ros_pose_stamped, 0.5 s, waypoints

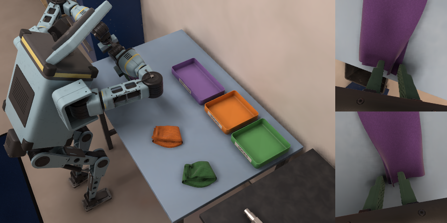R 440 -25 851, 27 -2 -96, 96 -9 27, 25. L 462 206 850, 27 -2 -96, -96 8 -27, 25. Base. Camera -148 -1304 2167, 35 55 -76, 82 -57 -3
right_pose: {position: {x: 0.4400, y: -0.0246, z: 0.8512}, orientation: {x: 0.731, y: 0.669, z: 0.092, w: 0.098}}
right_gripper: {position: 0.0253}
left_pose: {position: {x: 0.4622, y: 0.2062, z: 0.8500}, orientation: {x: -0.672, y: 0.728, z: -0.097, w: 0.092}}
left_gripper: {position: 0.0253}
base: {forward: 0.0000, left: 0.0000, turn_left: 0.000}

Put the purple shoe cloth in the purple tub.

right_pose: {position: {x: 0.4323, y: -0.0278, z: 0.8796}, orientation: {x: 0.737, y: 0.676, z: 0.005, w: 0.003}}
right_gripper: {position: 0.0468}
left_pose: {position: {x: 0.4530, y: 0.2100, z: 0.8769}, orientation: {x: -0.679, y: 0.735, z: -0.001, w: 0.003}}
left_gripper: {position: 0.0468}
base: {forward: 0.0000, left: -0.0002, turn_left: 0.000}
